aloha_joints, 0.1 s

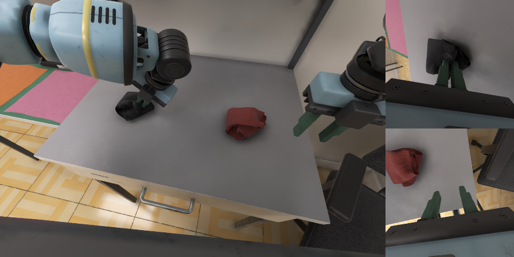R joints 144 54 -94 124 105 -93 81, 432 -223 232, 0 0 -100, -19 -98 0, 40. L joints 140 20 -112 95 83 -102 56, 560 187 157, 15 55 -82, -23 -79 -57, 7. Torso joints 256. Base. Head 5 55. Camera 231 6 504, 57 5 -82, 8 -100 0
[2.439, 0.350, -1.954, 1.663, 1.440, -1.772, 0.974, 0.06, 2.514, 0.936, -1.637, 2.163, 1.826, -1.618, 1.419, 0.36, 0.256, 0.000, 0.000, 0.000, 0.085, 0.959]

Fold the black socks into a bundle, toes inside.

[2.437, 0.346, -1.953, 1.665, 1.442, -1.773, 0.980, 0.06, 2.514, 0.936, -1.637, 2.162, 1.826, -1.618, 1.419, 0.36, 0.256, 0.000, 0.000, 0.000, 0.083, 0.958]
